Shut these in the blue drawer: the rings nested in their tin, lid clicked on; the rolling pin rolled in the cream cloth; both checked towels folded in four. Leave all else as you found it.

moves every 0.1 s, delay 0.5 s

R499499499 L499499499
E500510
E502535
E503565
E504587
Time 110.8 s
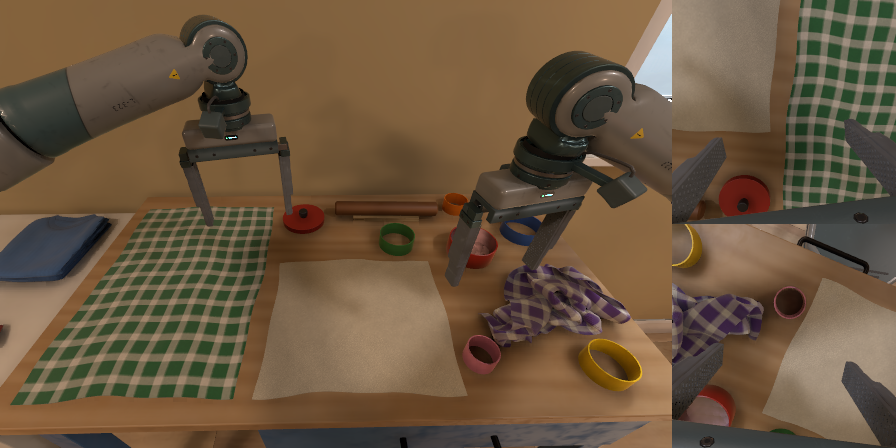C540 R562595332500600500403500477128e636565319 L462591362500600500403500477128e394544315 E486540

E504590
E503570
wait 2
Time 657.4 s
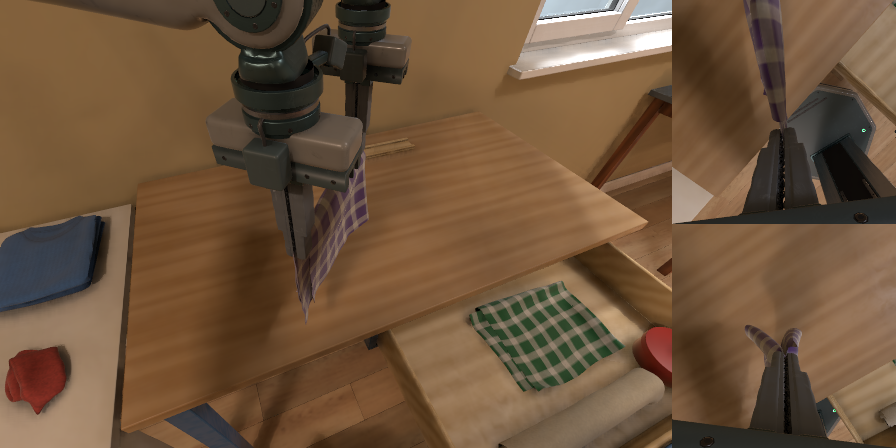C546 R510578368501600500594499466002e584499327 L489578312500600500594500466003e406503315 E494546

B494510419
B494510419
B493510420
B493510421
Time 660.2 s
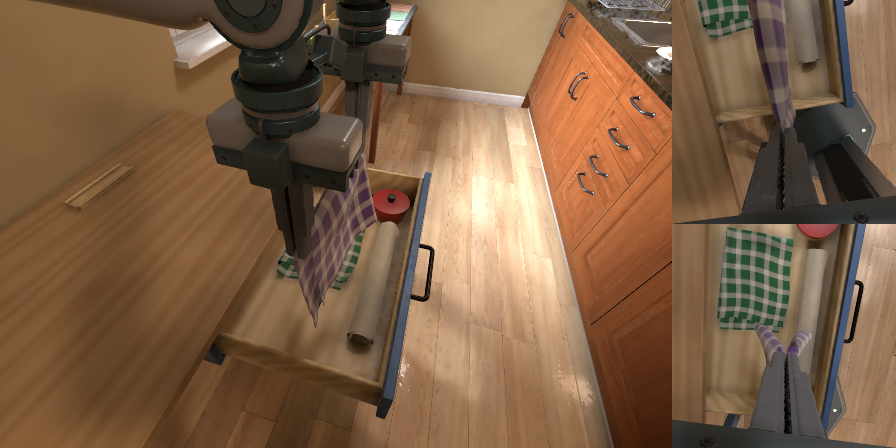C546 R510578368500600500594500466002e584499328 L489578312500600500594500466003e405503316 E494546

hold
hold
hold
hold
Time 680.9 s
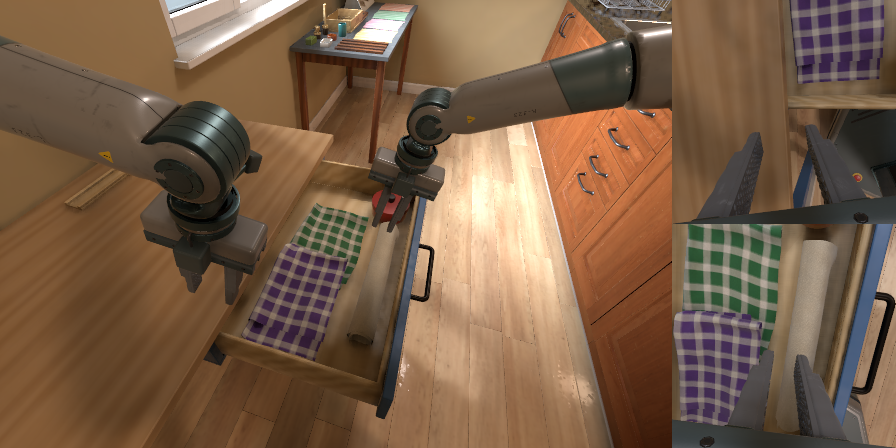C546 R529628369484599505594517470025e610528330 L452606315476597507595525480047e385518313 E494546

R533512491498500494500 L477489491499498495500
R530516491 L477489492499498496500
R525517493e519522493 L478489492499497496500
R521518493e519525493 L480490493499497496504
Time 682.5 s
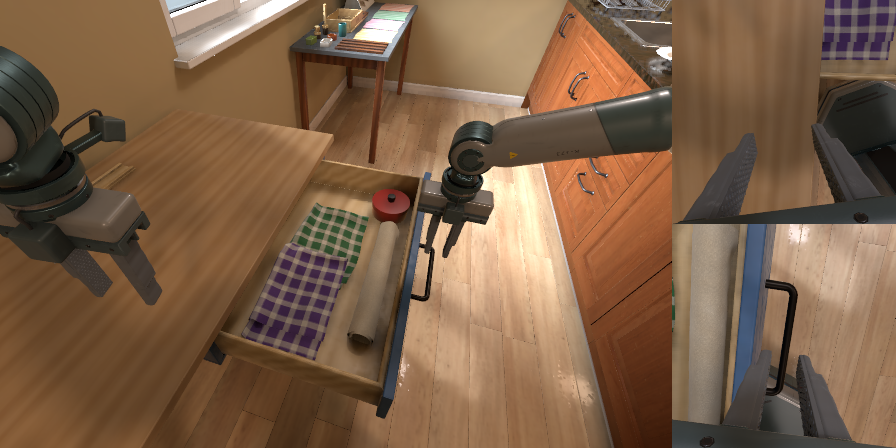C546 R558641362500600500595500469028e625538323 L430595308492600502599509487060e354523284 E494546

R501513499
R501517499
R501519499
R501519499
R501519499
R501520499
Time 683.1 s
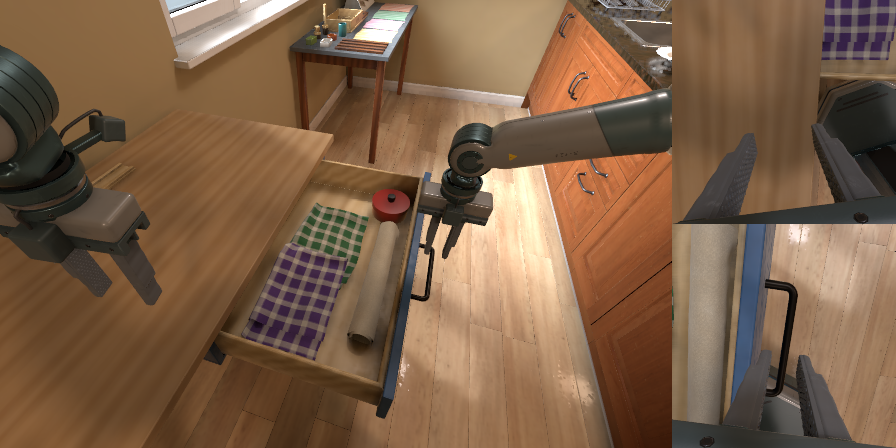C546 R558642362500600500595500469028e625539323 L430595308492600502599509487060e354523284 E494546

R501520499
R501520499
R501519499
R501518499
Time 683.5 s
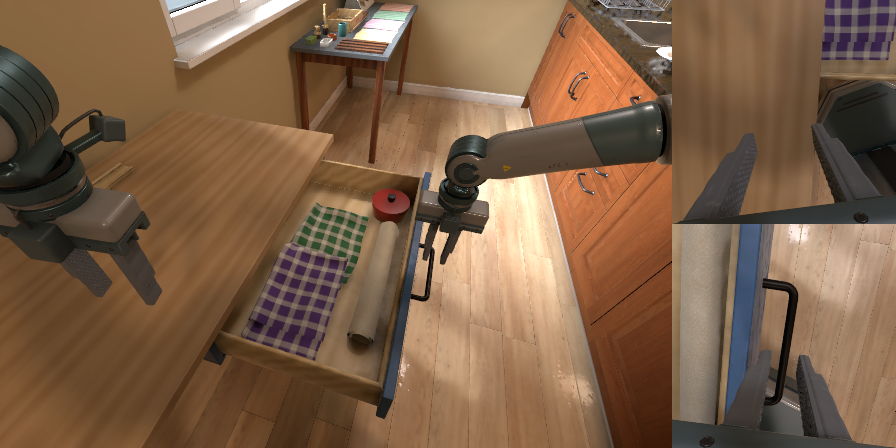C546 R558648362500600500595500469028e624543324 L430595308492600502599509487060e354523284 E494546

R501517498
R500514498e500516501
R500510499e501515500 Le500498500
Re501511500
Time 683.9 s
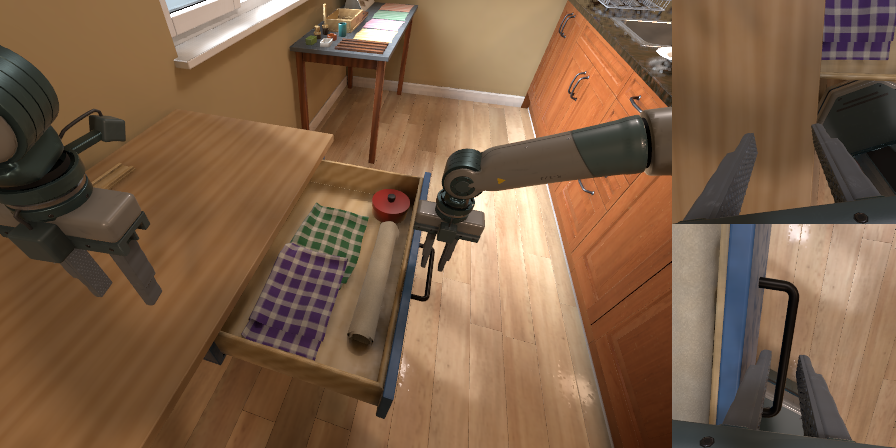C546 R558655362500600500595500469028e623547326 L430595308492600502599509487060e354523284 E494546

hold
hold
R500500499500500500490
hold
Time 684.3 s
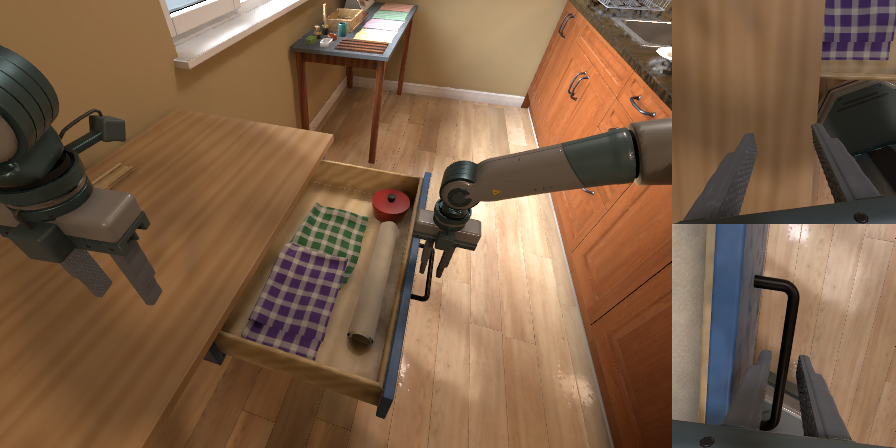C546 R558661362500600500595500469028e623551326 L430595308492600502599509487060e354523284 E494546

hold
hold
R500499500500500500491
hold
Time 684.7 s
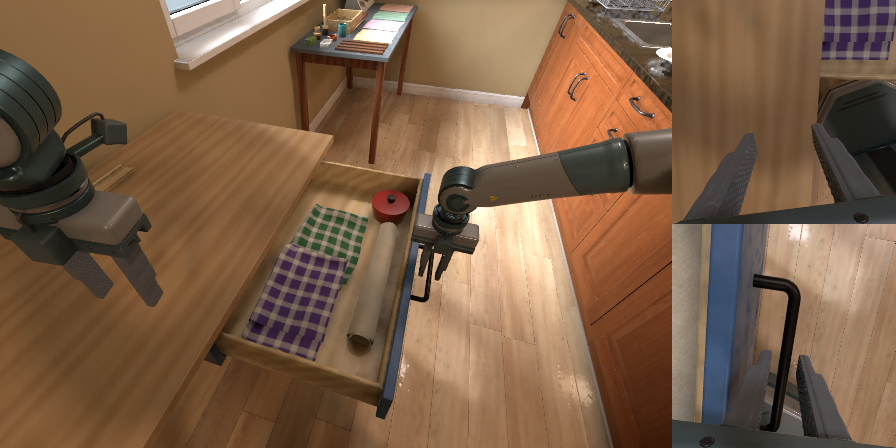C546 R558663362500600500595500469028e623553326 L430596308492600502599509487060e354523284 E494546

hold
hold
hold
R501499499500500500490
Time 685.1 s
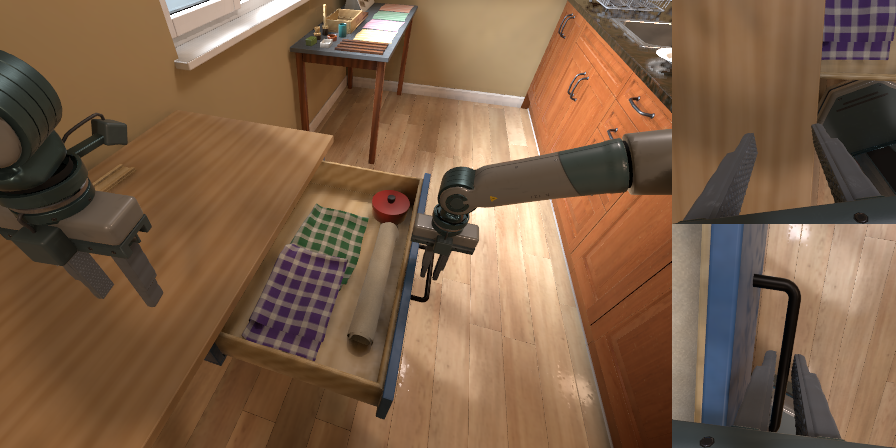C546 R558663362500600500595500469012e623554326 L430596308492600502599509487060e354523284 E494546

hold
hold
hold
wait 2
R500499500
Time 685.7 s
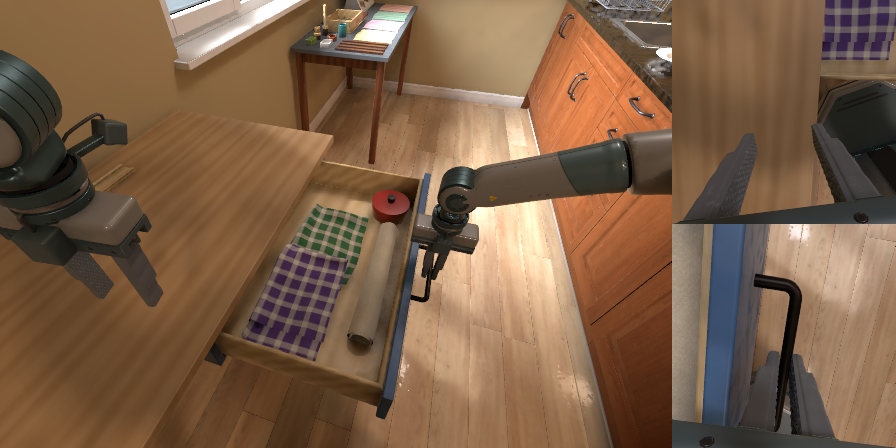C546 R558663362500600500595500470012e623554326 L430596308492600502599509487060e354523284 E494546

hold
R498499500
R497499501
R495499501
R492499502
R489499503 L499500499
R486499504501501501500
R485499504
R484499505
R482499505
R480499506 L500499499
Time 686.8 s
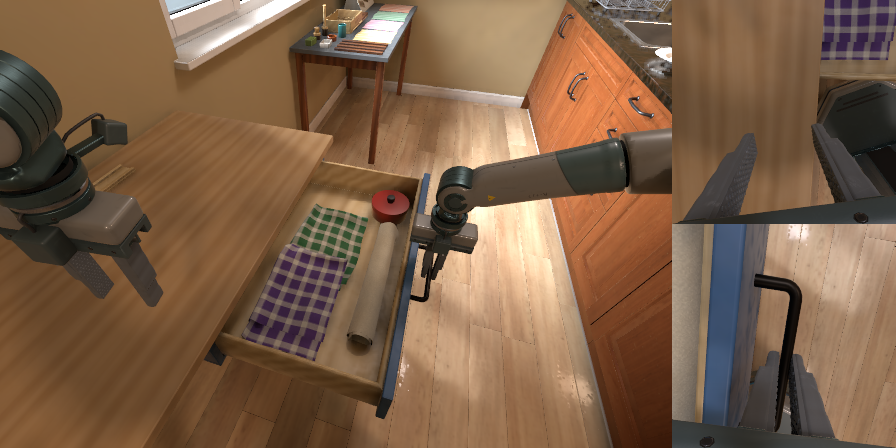C546 R558663362501600499595499470012e622554327 L430596308492600502599509487060e354523285 E494546

R479499506
R478499506
R478499507
R477499507
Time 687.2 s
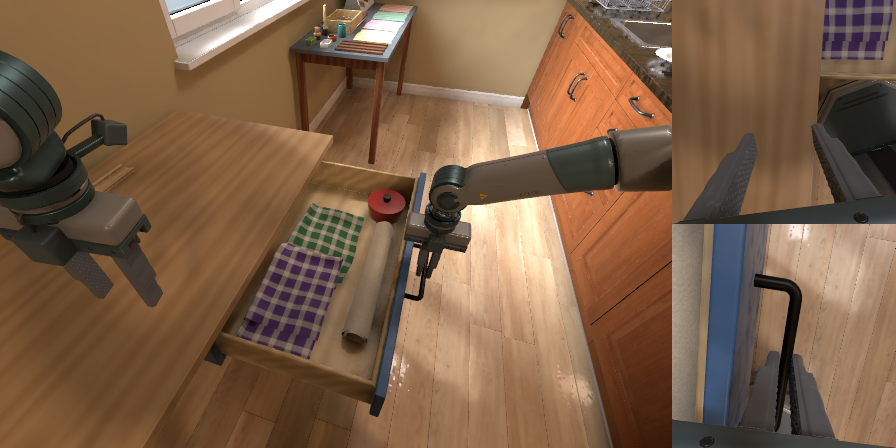C546 R554663363501600499595499470012e619554329 L430596308492600502599509487060e354523284 E494546

R477499507
R477499507
R477499507
R477499507
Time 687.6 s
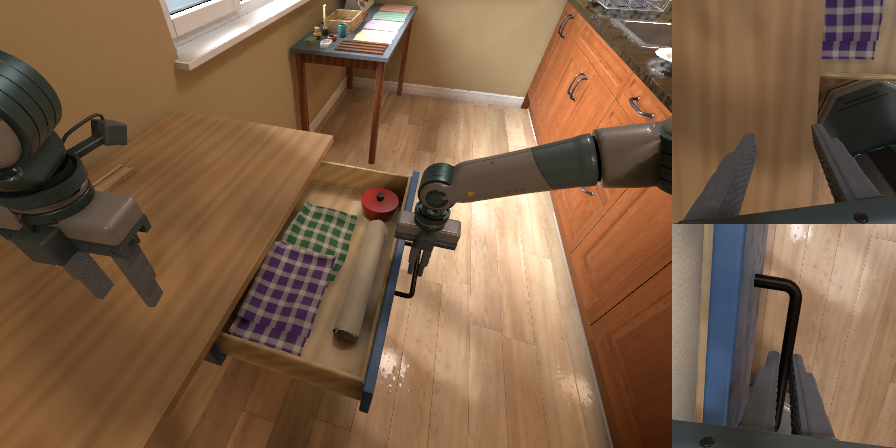C546 R549663365501600499595499470012e614555332 L430596308492600502599509487060e354523284 E494546

R477499507e481501510
R477499507e480500509
R477499507
R477499507
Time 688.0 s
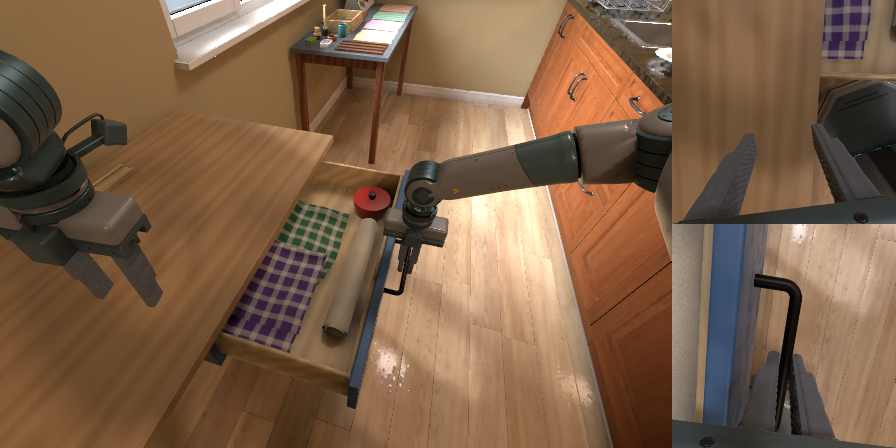C546 R543663367501600499595499470012e609556335 L430596308492600502599509487060e354523284 E494546

R477499507
R477499507
R477499507
R477499507
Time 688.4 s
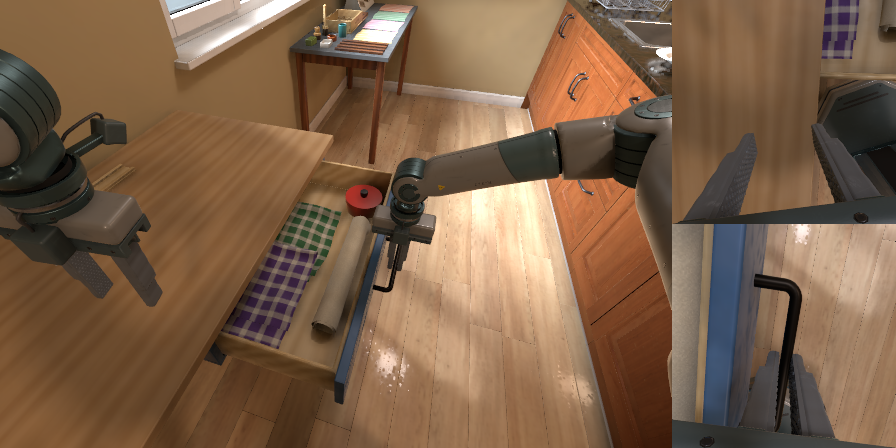C546 R537662369501600499595499470012e603555338 L430596308492600502599509487060e354523284 E494546

R477499507
R477499507
R477499507
R477499507
